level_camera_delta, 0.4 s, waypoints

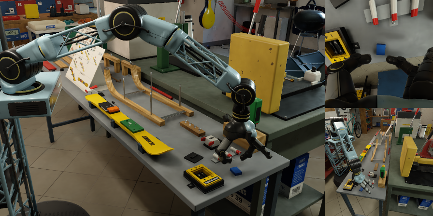R 277 665 1025, -1 100 0, 94 0 33, 38, tips 0 -32 158, 30 125 156, 0 29 160, -30 125 157. Base. Camera 722, 0 40 92, 100 0 0

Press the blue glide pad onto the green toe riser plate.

R508552503499499499499t500500500i500500500m500499500r500500500 B500500500
